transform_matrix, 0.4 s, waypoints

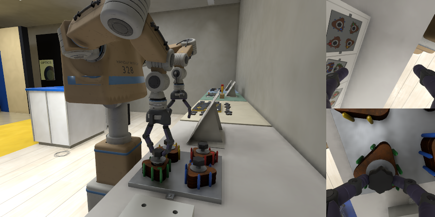R 294 -238 102, -1 0 -100, 96 -28 -1, 33, tips 0 -25 145, 0 24 146. L 277 184 136, 0 0 -100, -92 -40 0, 102, tips 0 60 146, 0 -59 147. Base. Camera 484 -810 352, -28 94 -17, 96 29 0
right matrix: 0.275 0.961 -0.006 0.294 0.961 -0.275 0.002 -0.238 0.000 -0.006 -1.000 0.102; gripper: 0.033; thumb: 0.000 -0.025 0.145; index: 0.000 0.024 0.146
left matrix: 0.398 -0.917 0.000 0.277 -0.917 -0.398 -0.003 0.184 0.002 0.001 -1.000 0.136; gripper: 0.102; thumb: 0.000 0.060 0.146; index: 0.000 -0.059 0.147
base: 0.000 0.000 0.000

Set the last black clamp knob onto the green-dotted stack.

right matrix: 0.277 0.961 -0.007 0.293 0.961 -0.277 0.002 -0.240 0.000 -0.007 -1.000 0.095; gripper: 0.018; thumb: 0.000 -0.003 0.137; index: 0.000 -0.008 0.133
left matrix: 0.398 -0.917 -0.001 0.277 -0.917 -0.398 -0.003 0.184 0.002 0.002 -1.000 0.136; index: 0.000 -0.060 0.147
